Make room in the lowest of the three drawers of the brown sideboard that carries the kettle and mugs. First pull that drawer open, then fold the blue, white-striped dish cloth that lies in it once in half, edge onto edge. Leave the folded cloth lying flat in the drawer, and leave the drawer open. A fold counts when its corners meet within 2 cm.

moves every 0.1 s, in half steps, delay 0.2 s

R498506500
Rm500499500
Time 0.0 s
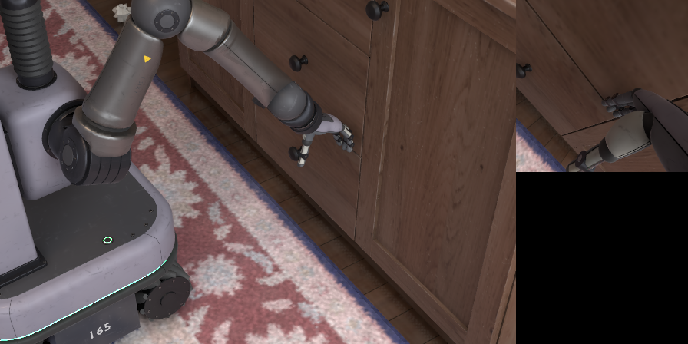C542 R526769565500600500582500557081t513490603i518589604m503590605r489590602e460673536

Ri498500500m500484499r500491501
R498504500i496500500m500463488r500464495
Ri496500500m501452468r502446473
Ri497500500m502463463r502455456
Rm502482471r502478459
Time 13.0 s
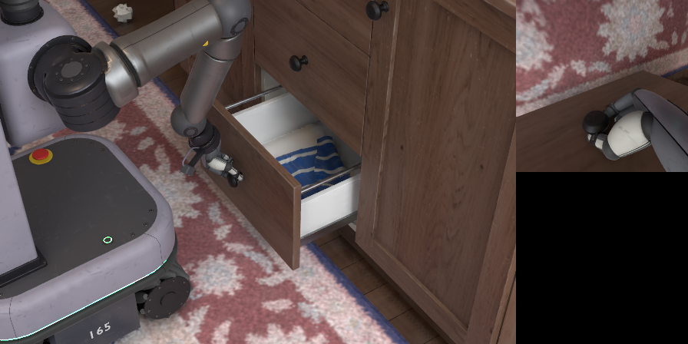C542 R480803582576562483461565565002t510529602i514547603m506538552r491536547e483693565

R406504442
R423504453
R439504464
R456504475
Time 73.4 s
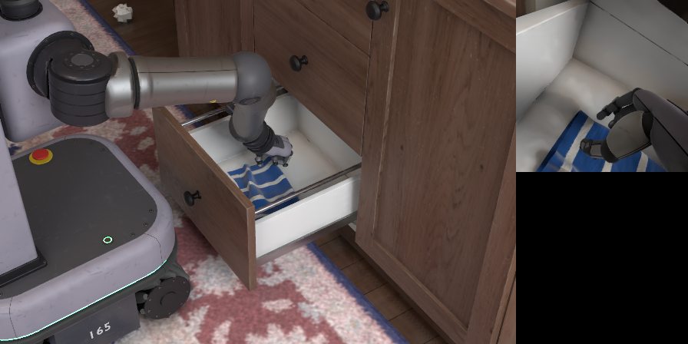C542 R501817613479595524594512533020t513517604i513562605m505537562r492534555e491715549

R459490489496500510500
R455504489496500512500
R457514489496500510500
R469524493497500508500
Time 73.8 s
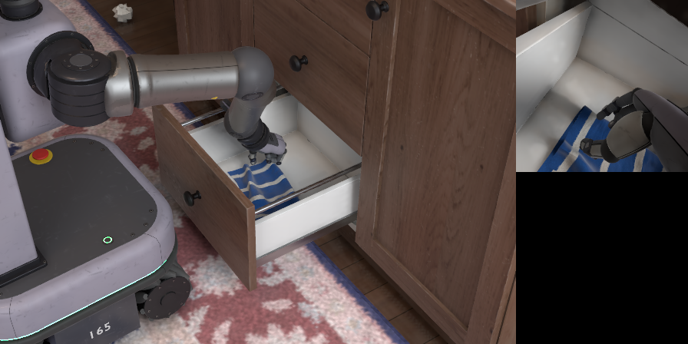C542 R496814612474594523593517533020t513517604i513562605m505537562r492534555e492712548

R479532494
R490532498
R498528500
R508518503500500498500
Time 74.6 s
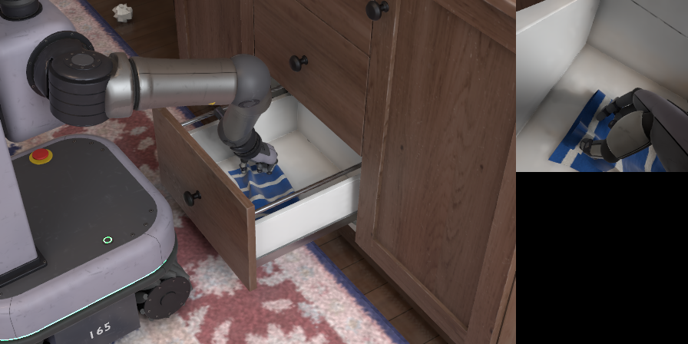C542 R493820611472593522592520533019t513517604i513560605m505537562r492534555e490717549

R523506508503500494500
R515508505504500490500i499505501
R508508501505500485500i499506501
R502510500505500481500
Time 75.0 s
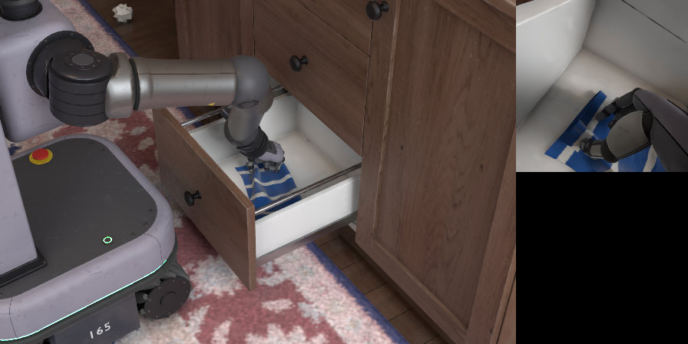C542 R497820613475594523593517533019t513517604i513560605m505537562r492534555e490718549

R494512499507500479500i499507501e502508500
R486516502507500483500i499507501e486482550
R492512501505500485500i499508501e469454590
R500508500502500490500e465448590
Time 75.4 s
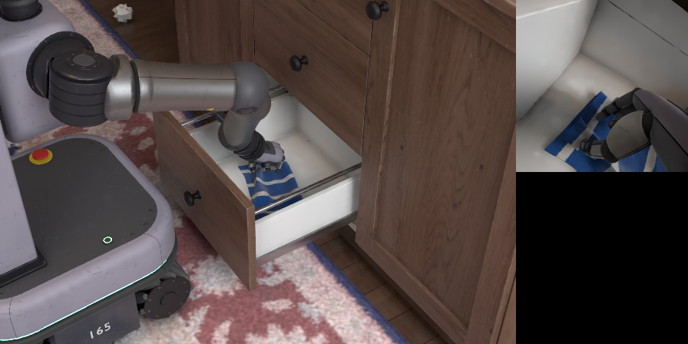C542 R497821613485595527594505533020t513517604i513561605m505537562r492534555e490720550

Re474462559
hold
hold
Rt499499500i499504500
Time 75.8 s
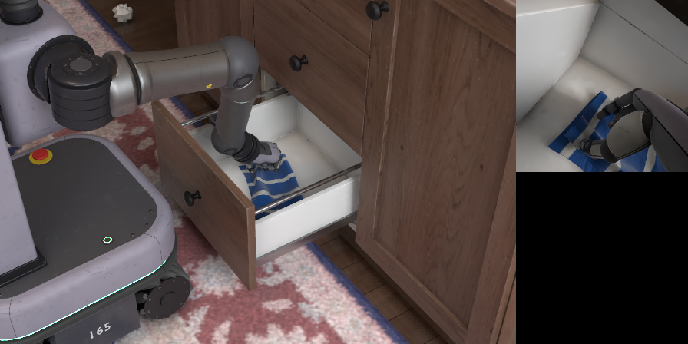C542 R497821613490595528594500534021t513517604i513564606m505537562r492534555e485715561

hold
Ri499503500
Rt499499501
hold
Rt499499501i499502500
Rt499489500i500512500
R498508498t499486499i500514499
R494508497t498484499i500514499
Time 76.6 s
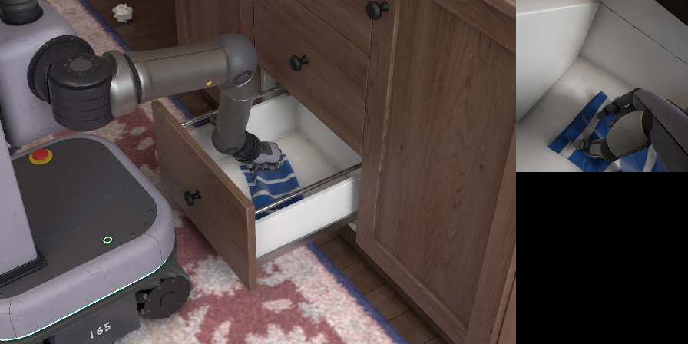C542 R497821613490595528594500534022t513516605i512564606m505537562r492534555e485714561

R492508497t498487499i500509499
R490508496t498490499
R490508496t499498500i500501500
R490508496t500509500i501491501m500500499r499500499
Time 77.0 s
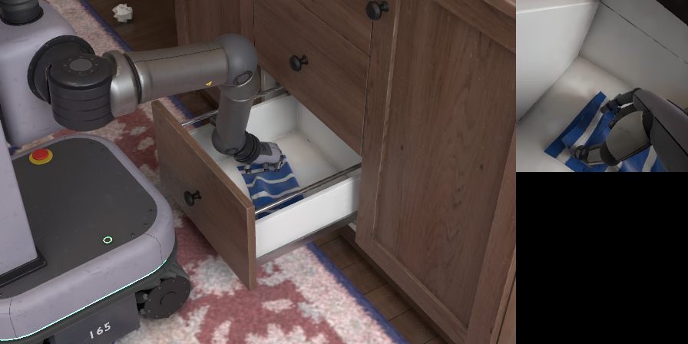C542 R497821613490595528594501534041t513504604i512579605m505537562r492534555e485714561

R490506496t500516500i501484501m500500497r499500497
R492506497500500502500t500518499i501482500
Ri500486499m500500497
Rt500511499i500489499m500500497r500500498
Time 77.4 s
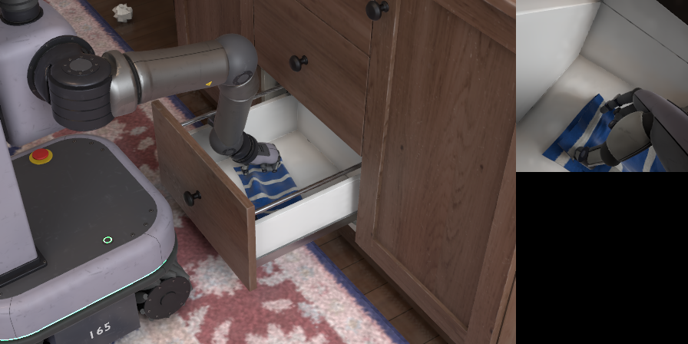C542 R496821612490595528594501534031t513511604i513571606m505537560r491534554e485714561

Rr500500498
Rt500503500i500496500m500500497r500500498
Rr500500498
Rr500501499
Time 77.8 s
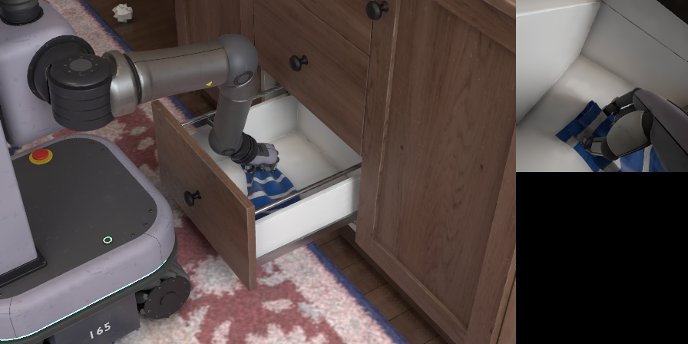C542 R496821612489595528594501533012t514523603i513559605m505537557r491534551e485714561

Ri499500500m500500501
R498506500500500498500t499495501i499503500m500500502r500501501
R500504500t499487502i499511501m500500505r500499504
Rt499482501i499515501m500500505r500499505
R502504500t499481500i500515500m500500505
R502506500t499484499i500512499
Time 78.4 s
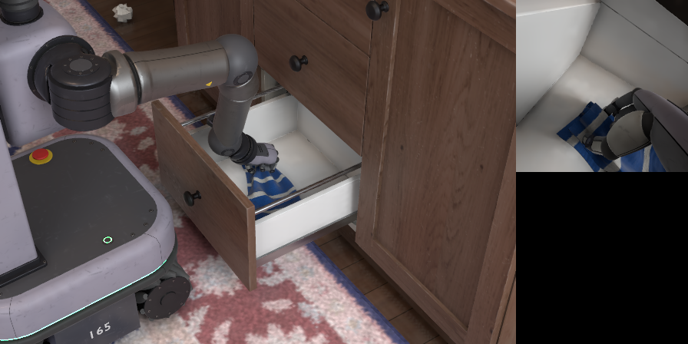C542 R496821612490595528594500533019t514519605i513563605m505537559r491534552e485714561

R504506501t498488499i500508499
R504504503t499492499
R504504503500500498500
R504504501t499505501i500495501
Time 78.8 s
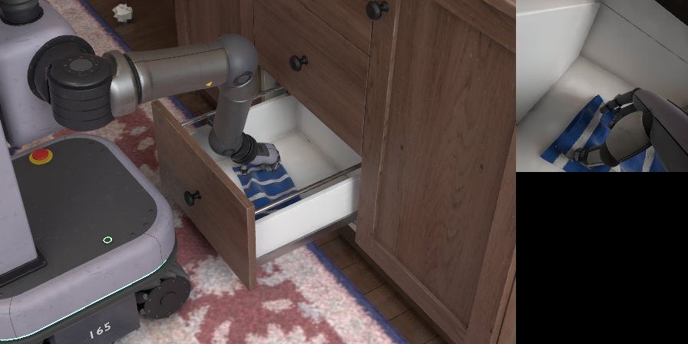C542 R496821612490595528594500533043t513501604i513577605m505537562r491534555e485714561

Rt500515501i501486501m500500498r500500499
R502504500t501526499i502476499m500500497r500500497
Rt501532495i502471495
Rm500500497
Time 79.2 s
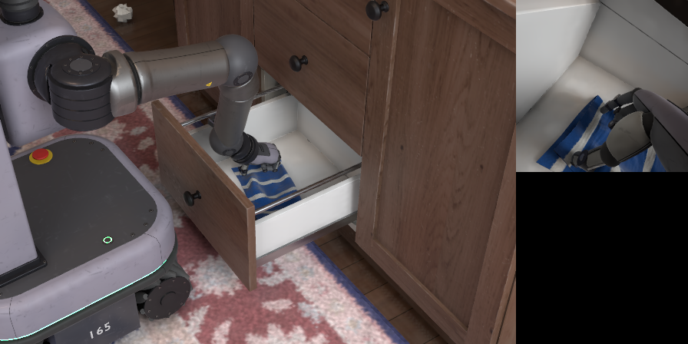C542 R496821613490595528594500533036t513505605i513571606m505537562r491534555e485714561

Rt500514497i501489497m500500497r500500498
Rt500503500i500499500r500500498
Rt499498502i499503502m500500497r500500498
Rt499496502i499504502r500501498
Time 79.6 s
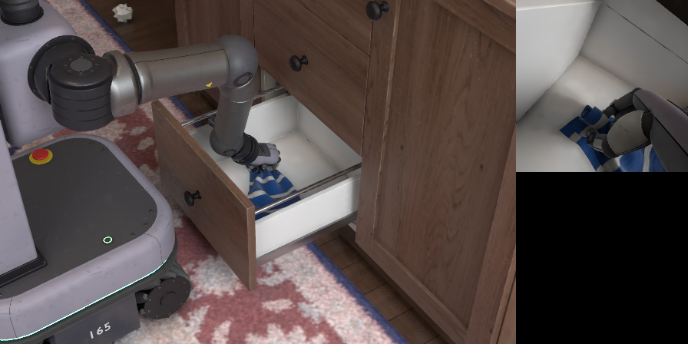C542 R497821613490595528594500533000t514531601i515547602m505537558r491534552e485715561

Rt499496502i499504502m500500498
R502502500
Rm500500501r500500501
Rm500500502r500500502
R500504500t499498501m500500503
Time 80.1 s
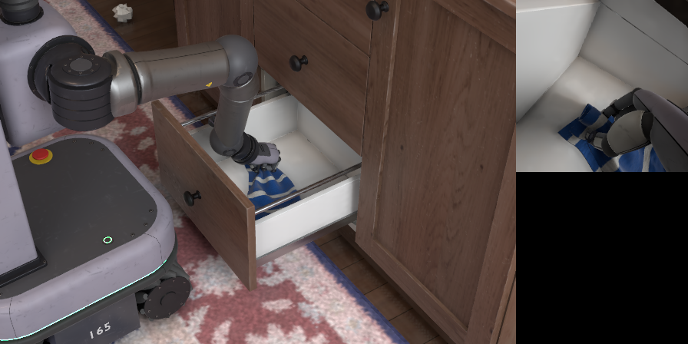C542 R497821613490595528594500533003t513528603i514552604m505537556r491535550e485715561

Ri499501501m500500503r500500502
Rt499497501m500500503r500499502
hold
Rt499498500m500500502r500500502
hold
R500502500498502498500
Rm500500501
R498500500
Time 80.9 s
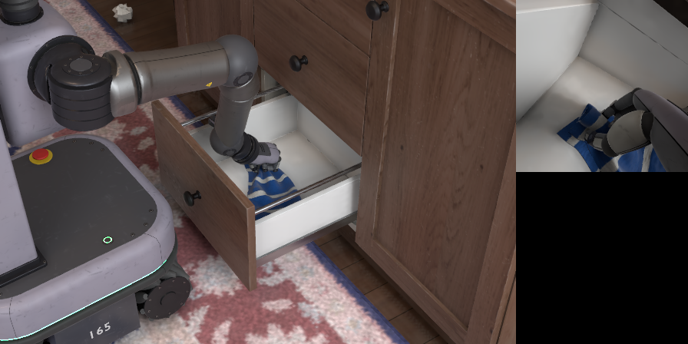C542 R497821613491595528594499533005t513527604i513552605m505536560r491534554e485715561

R500502500500500498500
hold
Rt500500501
hold
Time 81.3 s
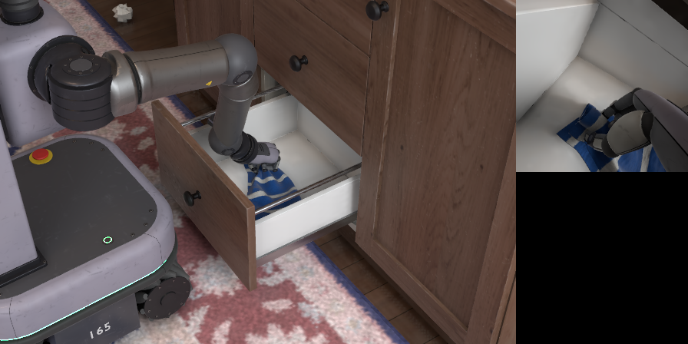C542 R497821612492596528594498533005t513527604i513553605m505536561r491534554e485714561

hold
hold
Ri500499500
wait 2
R500502500t500498500i500501500r500499501
R500500500t500490501i500510501m500500501
Rt500482500i500518500
Rt500480500i500520500m500500501r500500501
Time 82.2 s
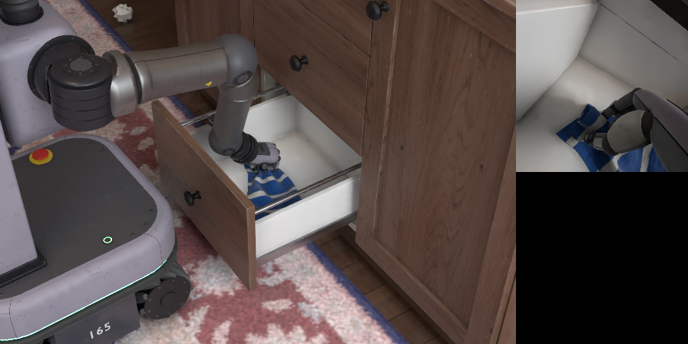C542 R497821612492596528594498533008t513525605i513554606m505536561r491534555e485714561

R500502502t500482499
hold
Rt500496500
Rt500501500
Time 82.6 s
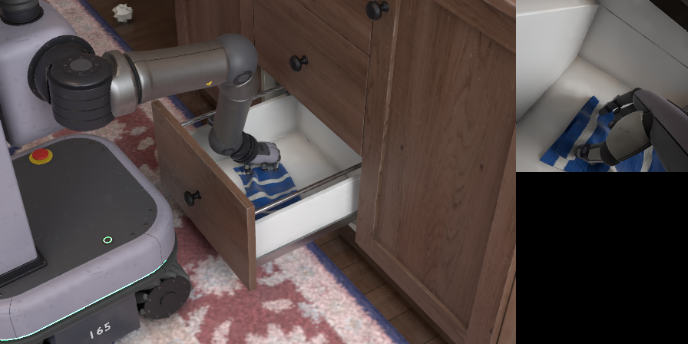C542 R497821613492596528594498533038t513504604i513573606m505536562r491534555e485714561

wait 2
Rt500507500i500494500m500500499r500500499
Rt500512500i500489500m500500497r500500497
hold
Rt500508499i501493499m500500497
Rt499492500i500509500m500500503r500500502
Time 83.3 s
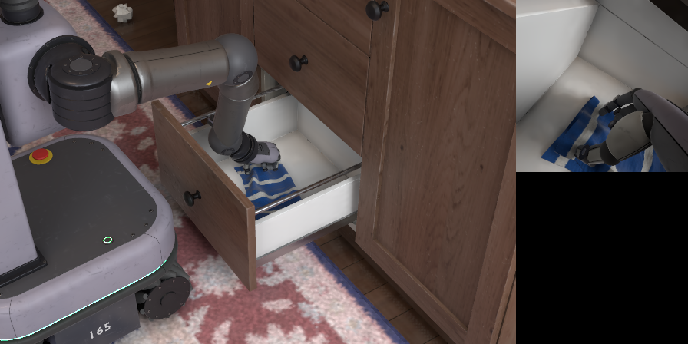C542 R497821613492596528594498533027t513512605i513567606m505536560r491534554e485714561

hold
hold
Rt500495500
hold
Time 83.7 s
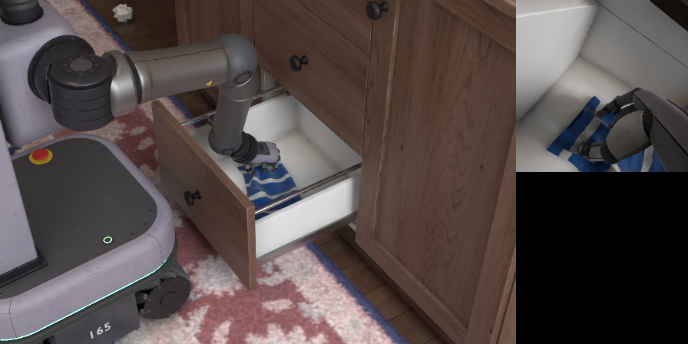C542 R497821613492596528594498533033t512508605i513572606m505536562r491534555e485714561

hold
R500492500e510478489
R500476500e517470481
R501460496497500504500e525458472
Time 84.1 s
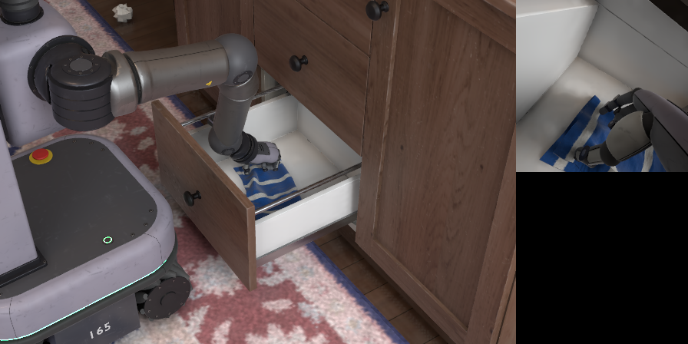C542 R497820613492596528594498533037t513505605i513574606m505536563r491534555e485714561

R499448492494500509500e528444466
R499452484489498518500e523428473
R500460476484496526500e510420487
R499472467478496533500
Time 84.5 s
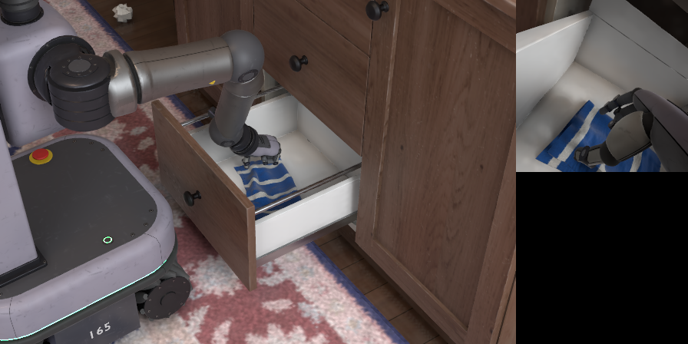C542 R497813611488596526594503533037t513505605i513574606m505536563r491534555e489708557

R500476464476496537500
R500478464476496537500
R500478464478496537500
R499478467478496535500
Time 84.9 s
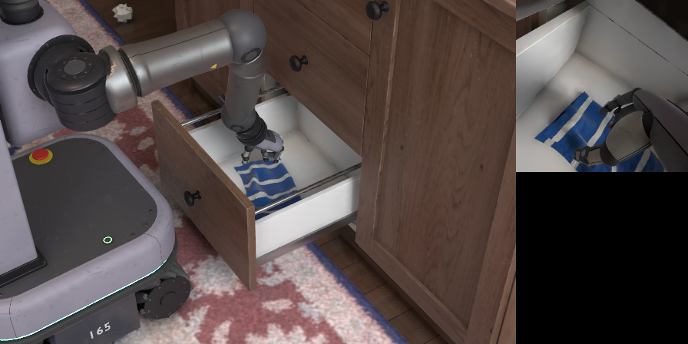C542 R496809605469594513591525533037t513505605i513574606m505536563r491534555e488697558

R501478470481498531500
R502482478484498526500
R503486484489500518500
R502492490492500511500
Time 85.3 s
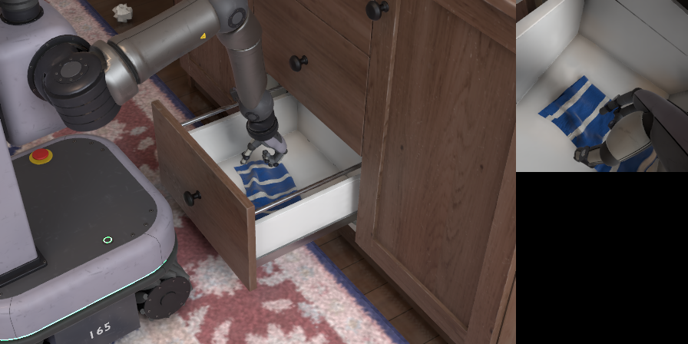C542 R495805600452588502584545531037t513505605i513574606m505536563r491534555e478689570

hold
hold
hold
hold
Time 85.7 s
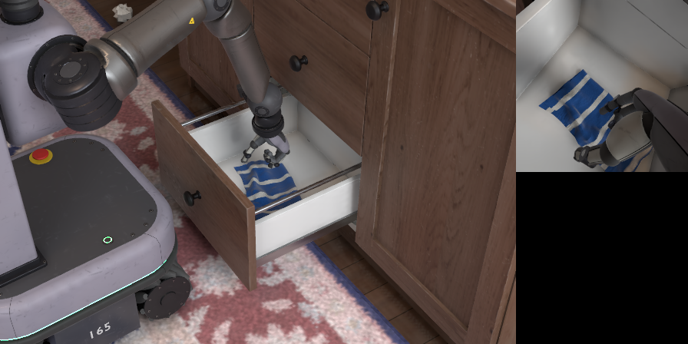C542 R495804598448586500582550530037t513505605i513574606m505536563r491534555e474689574

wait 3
R498500502
hold
hold
R500502500
hold
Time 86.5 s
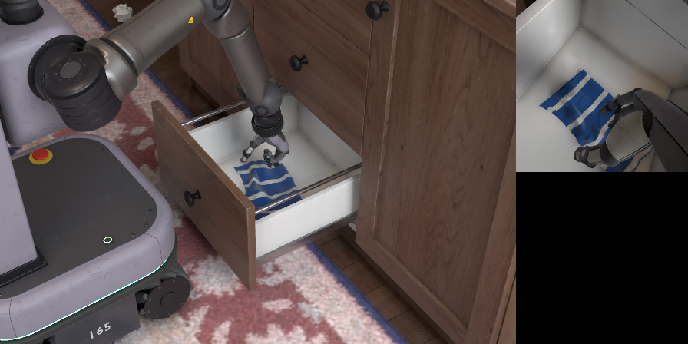C542 R495804599448586499582550530037t513505605i513574606m505536563r491534555e473689574

hold
R494510501499496506500t500506500i500496500
R488520502498494510500t500512500i500490500
R479530503497492516500i500490500
R475536502497490518500t500501500i500500499
R473538504497490518500t501511498i501489498m500500499r500500499e496534510
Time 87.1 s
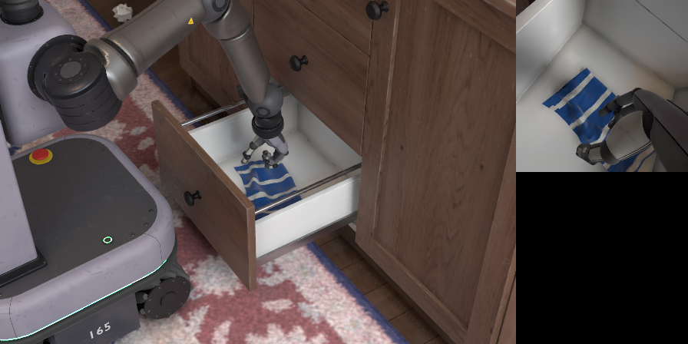C542 R493806599444583497579553531025t513514605i513566606m505536563r491534555e473692575

R475540502495490515500t500501500i500497500m499500500r500500501e499534506
R479540503496492512500t501509499i501489499m500500499r501500500e500528502
R484538499t502522493i503477493m500500498r500500498e502524500
R490536498t499498500i499501500m500500501r501500500e502518498
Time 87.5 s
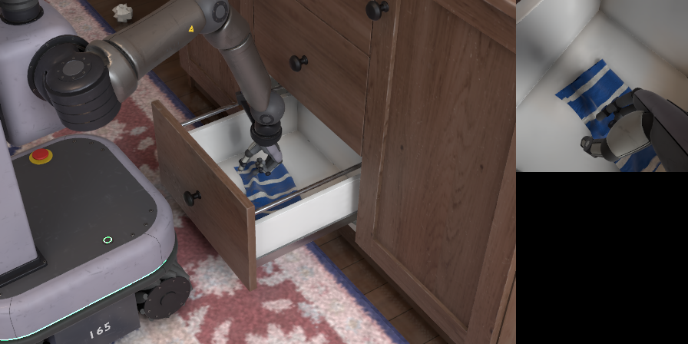C542 R489811599437578493571561534017t513519604i513560605m505536562r491534555e473699576

R492534499t499493501m500500501r500500501e500514500
R494530499e500514500
R496526499e500506498
Re500500500
